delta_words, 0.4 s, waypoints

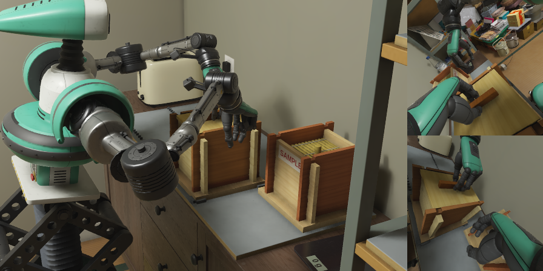R 80 614 1337, 0 100 0, 50 0 87, 27, tips 15 26 124, 24 68 125, 6 67 125, -10 40 66, -22 39 59. L 30 613 1518, 1 100 -4, -40 4 91, 9, tips 15 -35 124, 23 -59 126, 5 -59 125, -10 -40 63, -21 -39 56. Base. Camera 842, 0 41 91, 100 0 0

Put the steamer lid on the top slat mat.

R right 0 close 1t500499500i500500500m500500500r500500500l500500500 L down 2 open 5t500503500i500497500m500497500r500500500l500500501 B500500500
